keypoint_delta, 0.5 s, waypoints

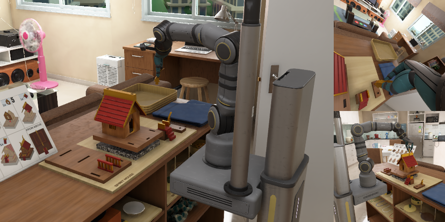R -34 427 1536, -5 100 -2, -2 2 100, 0, tips 13 31 104, 15 47 105, 5 37 56. Base. Camera 728, 0 36 93, 100 0 0

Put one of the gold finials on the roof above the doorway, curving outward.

R426482430486500502507501507t501511496i501490497m500500500 B500500500
